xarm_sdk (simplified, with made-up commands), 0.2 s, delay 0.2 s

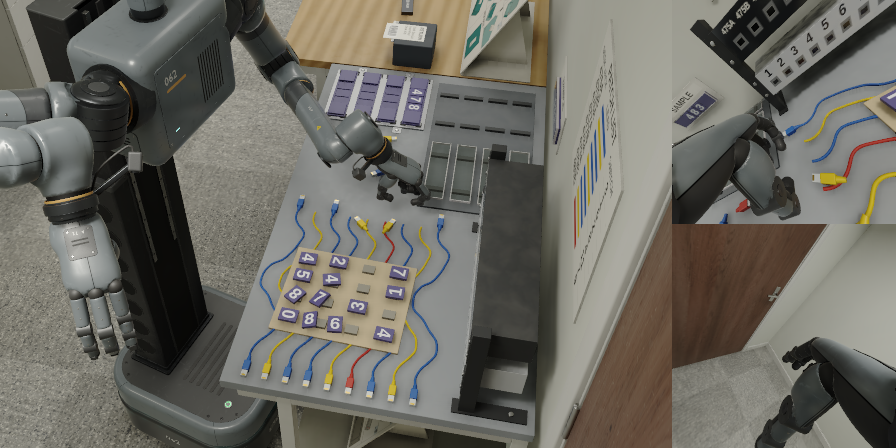R 359 -518 482, 0 0 -100, 71 -71 0, 96, tips 17 -13 122, 29 106 123, 6 107 125, -18 107 121. L 469 229 55, -4 3 -100, -91 -41 2, 23, tips 17 -19 108, 26 -73 109, 6 -44 75, -13 -40 67. Base. Camera 902 -933 1296, -31 61 -73, 89 45 -1
right.set_servo_cartesian([358.9, -518.4, 482.2, 180.0, 0.4, 44.9])
right.set_gripper_position(850)
right.move_thumb(16.9, -12.7, 121.9)
right.move_index(29.1, 106.0, 123.5)
right.move_middle(5.6, 107.0, 124.6)
right.move_ring(-18.0, 106.8, 121.1)
left.set_servo_cartesian([469.0, 229.0, 54.7, 178.7, 2.3, -66.1])
left.set_gripper_position(200)
left.move_thumb(17.2, -19.4, 108.2)
left.move_index(26.4, -73.1, 109.3)
left.move_middle(5.6, -43.8, 74.5)
left.move_ring(-13.1, -40.3, 66.7)
base.move(0.0, 0.0, 0.0)

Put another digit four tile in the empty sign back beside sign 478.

right.set_servo_cartesian([359.0, -518.5, 482.1, 180.0, 0.3, 45.0])
left.set_servo_cartesian([506.3, 113.9, 54.6, 179.4, 1.3, -66.9])
left.set_gripper_position(199)
left.move_thumb(17.3, -19.5, 108.2)
left.move_index(26.1, -73.2, 109.3)
left.move_middle(5.6, -43.7, 74.1)
left.move_ring(-13.2, -40.3, 66.8)
base.move(0.0, 0.1, 0.0)
